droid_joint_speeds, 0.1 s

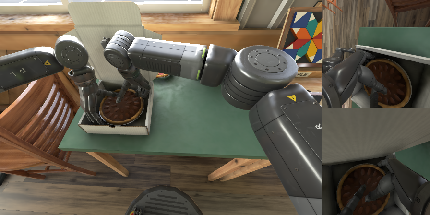R joints 106 -11 -92 67 84 -88 119, 491 185 45, -28 38 -88, 72 -53 -46, 96, tips 15 -13 123, 24 98 126, 6 107 125, -10 40 66, -22 39 60. L joints 107 61 -93 113 -75 96 13, 432 258 45, 30 -43 -85, 73 -47 49, 96, tips 15 12 123, 21 -99 126, 4 -106 125, -12 -107 121, -28 -104 102. Torso joints 169. Base. Camera 165 13 440, 59 9 -80, 12 -99 -2

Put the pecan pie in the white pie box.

[0.02, 0.01, 0.02, 0.00, 0.01, -0.02, -0.01, 0.00, 0.000, 0.000, 0.000, 0.000, 0.000, 0.000, 0.000, 0.000, 0.000, 0.000, 0.000, 0.000, 0.000, 0.000, 0.000, 0.03, 0.04, 0.02, 0.04, 0.03, 0.04, 0.02, 0.00, 0.000, 0.000, 0.000, 0.000, 0.000, 0.000, 0.000, 0.000, 0.000, 0.000, 0.000, 0.000, 0.000, 0.000, 0.000, 0.000, 0.000, 0.000, 0.00]
